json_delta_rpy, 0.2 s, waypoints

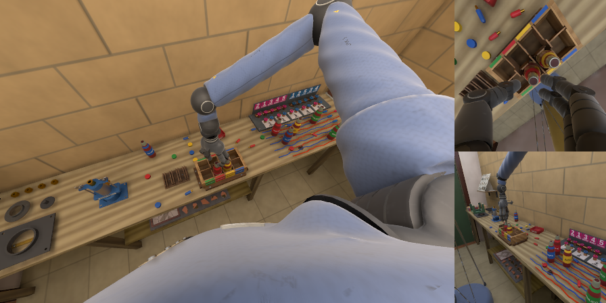R 539 -67 1011, -1 -1 -100, -63 -78 2, 36, tips 0 -30 176, 15 28 177, -15 28 178. Base. Head -15 57. Camera 126 -24 1726, 52 -14 -84, -26 -97 0

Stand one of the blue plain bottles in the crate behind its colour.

{"arm": {"position": {"x": 16.6, "y": 27.5, "z": 14.1}, "rotation": {"roll": 0.1, "pitch": 0.0, "yaw": 0.0}, "grip": 0.24, "thumb": {"thumb_x": 0.0, "thumb_y": -0.2, "thumb_z": 0.0}, "index": {"index_x": 0.0, "index_y": 0.2, "index_z": -0.1}, "middle": {"middle_x": 0.0, "middle_y": 0.2, "middle_z": -0.1}}}
